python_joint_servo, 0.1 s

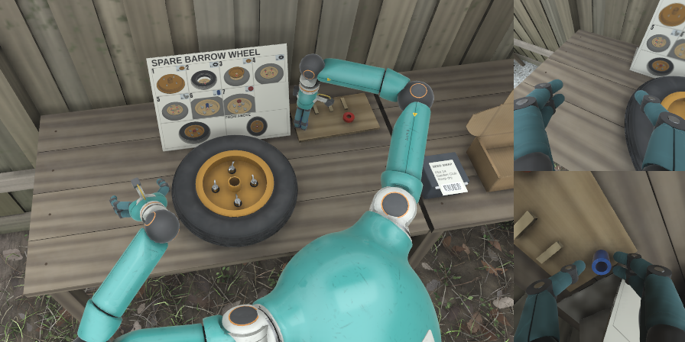R joints 124 88 -90 93 -75 87 92, 540 -365 46, 0 0 -100, -49 87 0, 40, tips 0 -30 146, 12 28 147, -12 28 147. L joints 87 87 -23 134 -115 84 -30, 544 229 199, 81 -11 -58, -14 -99 -1, 105, tips 0 62 145, 12 -60 147, -12 -60 147. Torso joints 345. Base. Camera -115 394 1246, 42 -36 -84, -64 -77 1
right.servo_j([2.163, 1.540, -1.574, 1.630, -1.315, 1.515, 1.603])
right.gripper.move(0.040)
right.move_thumb(0.000, -0.030, 0.146)
right.move_index(0.012, 0.028, 0.147)
right.move_middle(-0.012, 0.028, 0.147)
left.servo_j([1.520, 1.511, -0.403, 2.339, -2.003, 1.458, -0.518])
left.gripper.move(0.105)
left.move_thumb(0.000, 0.062, 0.145)
left.move_index(0.012, -0.060, 0.147)
left.move_middle(-0.012, -0.060, 0.147)
torso.move(0.345)
base.move(0.000, 0.000, 0.000)

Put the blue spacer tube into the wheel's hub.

right.servo_j([2.167, 1.539, -1.579, 1.629, -1.313, 1.514, 1.602])
right.gripper.move(0.035)
right.move_thumb(0.000, -0.025, 0.146)
right.move_index(0.012, 0.023, 0.147)
right.move_middle(-0.012, 0.024, 0.147)
left.move_index(0.012, -0.061, 0.147)
